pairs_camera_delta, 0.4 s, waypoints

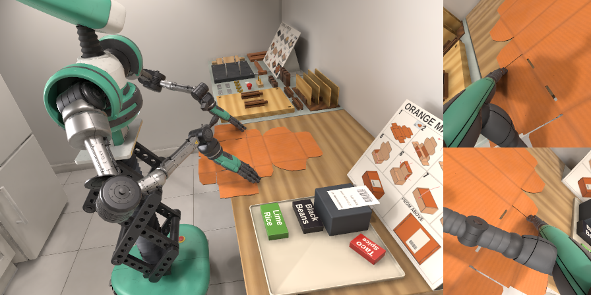R 26 119 1042, -5 84 53, 100 0 9, 96, tips 122 1 32, 27 143 97, 2 154 101, -18 145 98, -39 125 83. L -2 -67 1339, -7 84 53, -100 -2 -10, 96, tips 17 31 114, 27 -144 97, 4 -158 96, -18 -146 96, -39 -125 83. Base. Camera 1549, -12 -83 -54

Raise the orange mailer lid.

R: position x=-3 y=+5 z=+2 rotation rx=-0.2 ry=-1.0 rz=+1.8 thumb thumb_x=+0 thumb_y=+0 thumb_z=+1 index index_x=-1 index_y=+0 index_z=+0 middle middle_x=+6 middle_y=-11 middle_z=+11 ring ring_x=+0 ring_y=-1 ring_z=+1 little little_x=+0 little_y=+0 little_z=+1 | L: position x=-3 y=+4 z=+2 rotation rx=+0.0 ry=-0.9 rz=+1.5 thumb thumb_x=+0 thumb_y=+0 thumb_z=+0 index index_x=+1 index_y=-1 index_z=-1 middle middle_x=+2 middle_y=+14 middle_z=+15 ring ring_x=+0 ring_y=+6 ring_z=+6 little little_x=+0 little_y=+0 little_z=+0 | base forward=+0 left=+0 turn_left=+0.0
